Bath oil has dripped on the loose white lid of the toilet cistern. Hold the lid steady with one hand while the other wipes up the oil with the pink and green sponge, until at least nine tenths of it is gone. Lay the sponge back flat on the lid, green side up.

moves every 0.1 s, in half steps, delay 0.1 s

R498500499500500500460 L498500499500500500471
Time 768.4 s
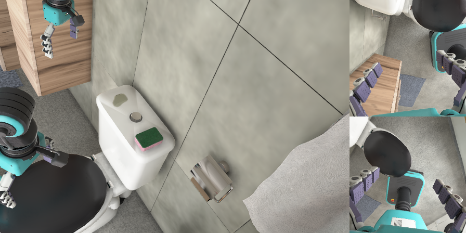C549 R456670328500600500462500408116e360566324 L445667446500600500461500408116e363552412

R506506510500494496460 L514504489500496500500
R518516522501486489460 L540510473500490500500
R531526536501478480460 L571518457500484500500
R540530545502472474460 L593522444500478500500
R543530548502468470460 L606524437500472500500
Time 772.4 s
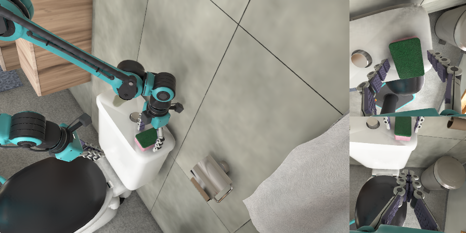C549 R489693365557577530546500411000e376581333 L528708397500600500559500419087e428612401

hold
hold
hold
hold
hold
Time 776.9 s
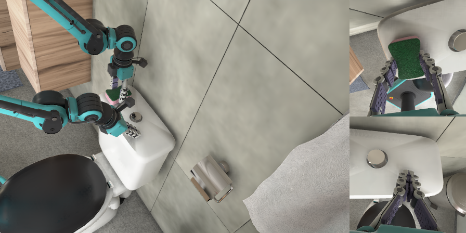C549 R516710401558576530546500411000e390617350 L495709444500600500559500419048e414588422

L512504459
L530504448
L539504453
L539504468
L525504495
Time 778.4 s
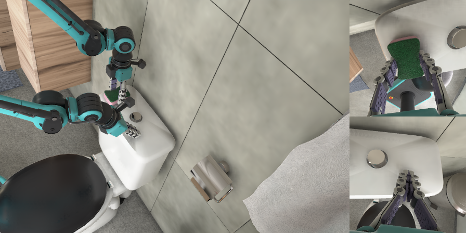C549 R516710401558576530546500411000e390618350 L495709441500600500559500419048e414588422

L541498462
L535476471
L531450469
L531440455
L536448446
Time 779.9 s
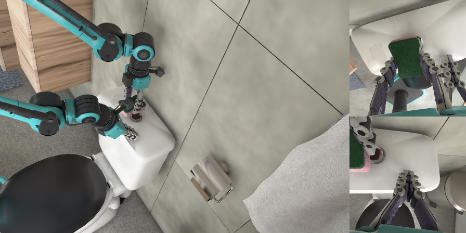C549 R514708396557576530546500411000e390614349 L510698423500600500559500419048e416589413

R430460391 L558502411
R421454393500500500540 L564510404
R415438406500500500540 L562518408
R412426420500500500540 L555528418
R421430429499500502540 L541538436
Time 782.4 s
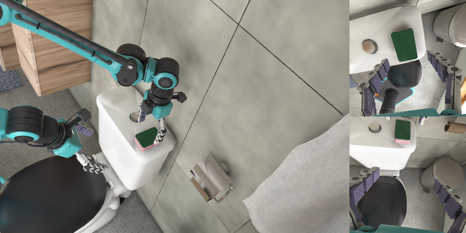C549 R488688365557576530546500411115e373578333 L524689392500600500559500419087e422598398

L457442447
L470466462
hold
hold
hold
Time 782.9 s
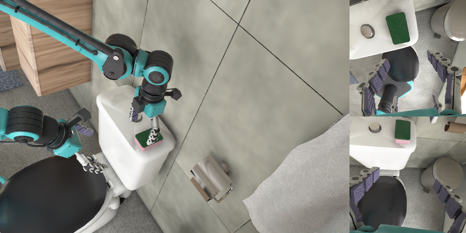C549 R488688365557576530546500411115e373578333 L519681385500600500559501419087e417590396

hold
hold
hold
hold
hold
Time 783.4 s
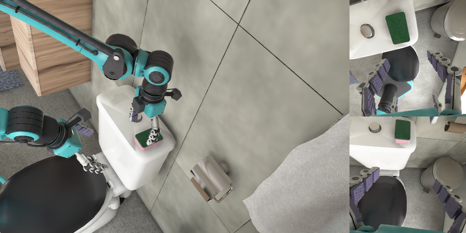C549 R488688365557577530546500411115e373578333 L519681385499600500559501419087e417590396

hold
hold
hold
hold
hold
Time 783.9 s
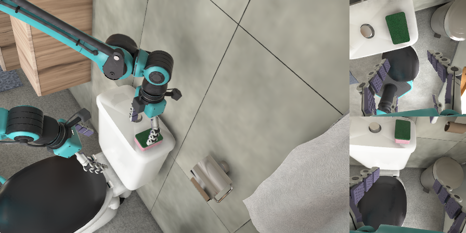C549 R488688365557577530546500411115e373578333 L519681385499600500559501419087e417590396

hold
hold
hold
hold
hold
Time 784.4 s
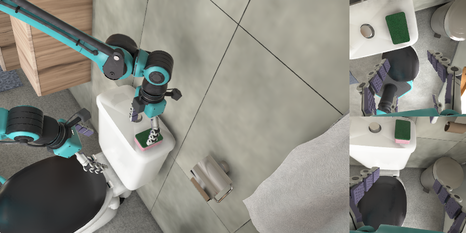C549 R488688365557577530546500411115e373578333 L519681385499600500559501419087e417590396

done
